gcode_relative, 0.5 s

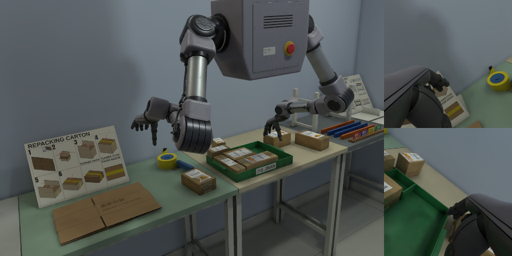R 349 -409 941, 0 0 -100, 100 0 0, 96, tips 15 -12 123, 26 104 125, 5 106 125, -16 106 122, -40 102 103. L 329 320 1121, 31 0 -95, -95 0 -31, 96, tips 15 12 123, 26 -105 124, 5 -106 125, -16 -106 122, -40 -102 103. Base. Camera -838 739 1548, 84 -45 -32, -49 -87 -6

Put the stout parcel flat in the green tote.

T1 G91 G1 X72.2 Y-93.3 Z0.8 A0.0 B0.0 C0.3 S96.0
